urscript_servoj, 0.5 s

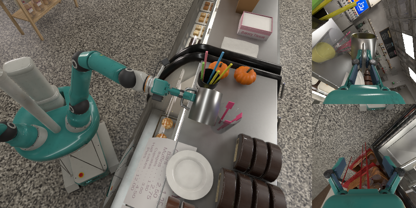R joints -13 28 69 -20 88 14, 524 -197 1069, 0 0 -100, 0 100 0, 96. L joints 22 -4 76 -81 21 -62, 475 615 1399, 70 71 0, 38 -38 84, 8. Torso joints 483. Camera 729 349 1912, -46 24 -85, 43 90 3
servoj([-0.2188, 0.4860, 1.1974, -0.3413, 1.5393, 0.2436]) # right
rq_move(0) # right
servoj([0.3796, -0.0732, 1.3209, -1.4204, 0.3737, -1.0783]) # left
rq_move(235) # left
set_torso([0.483])

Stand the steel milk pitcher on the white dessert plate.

servoj([-0.2185, 0.4854, 1.1982, -0.3411, 1.5389, 0.2434]) # right
servoj([0.2037, -0.0104, 1.3596, -1.6832, 0.5377, -1.2231]) # left
rq_move(254) # left
